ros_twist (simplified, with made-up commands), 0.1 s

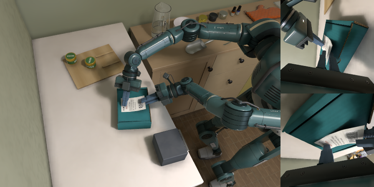R 681 -129 73, 27 52 -81, -89 46 0, 0. L 591 -118 79, 92 -3 -39, -39 6 -92, 11. Base. Camera 770 465 961, -15 -57 -80, -98 21 4

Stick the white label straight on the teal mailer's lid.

right_twist: {linear: {x: 0.000, y: 0.000, z: 0.000}, angular: {x: 0.00, y: 0.00, z: 0.00}}
right_gripper: {position: 0.000}
left_twist: {linear: {x: -0.063, y: 0.016, z: 0.033}, angular: {x: 0.00, y: 0.00, z: 0.00}}
left_gripper: {position: 0.011}
cmd_vel: {linear: {x: 0.000, y: 0.000}, angular: {z: 0.00}}
